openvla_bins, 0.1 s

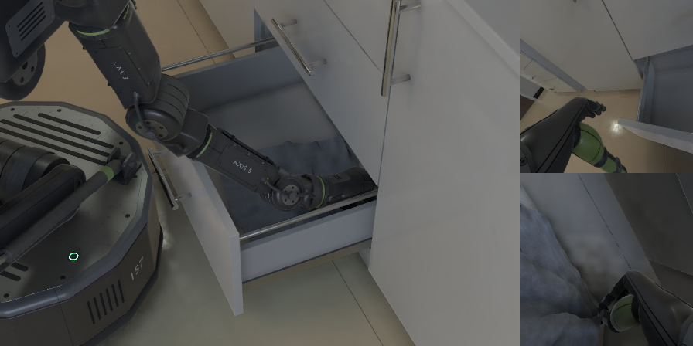R 218 66 1689, 58 59 56, 69 -72 4, 0, tips 14 34 124, 18 47 124, 7 45 63, -10 43 56, -22 42 51. L -281 -293 1680, 2 68 73, -41 67 -62, 96, tips 15 12 123, 21 -106 124, 4 -106 125, -13 -107 122, -28 -104 102. Camera 1420, -2 -68 -73

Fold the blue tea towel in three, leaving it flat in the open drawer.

128 128 127 128 128 128 0 128 128 128 128 128 128 128 128 128 128 128 128 128 128 128 128 128 128 128 128 128 255 128 128 128 128 128 128 128 128 128 128 128 128 128 128 128
